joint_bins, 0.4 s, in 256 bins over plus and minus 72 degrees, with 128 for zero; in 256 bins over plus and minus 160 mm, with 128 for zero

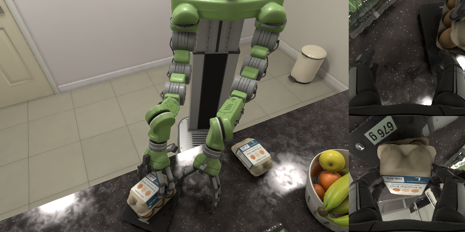R joints 9 49 37 40 137 120 87, 758 -321 94, 45 -12 -88, 68 69 26, 96, tips 18 -56 148, 18 56 148, -18 50 148, -18 -54 148. L joints -28 62 19 28 157 85 -117, 764 -168 52, 52 -30 -80, -50 -86 0, 126, tips 18 74 146, 18 -74 147, -18 -74 147, -18 74 147. Torso joints 587. Camera 1111 -242 860, -66 -1 -75, 0 100 -1

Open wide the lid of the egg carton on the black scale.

140 109 132 154 161 120 139 163 128 128 128 128 128 128 128 128 128 128 128 128 128 128 128 128 128 128 128 255 128 128 128 128 128 128 128 128 128 128 128 128 128
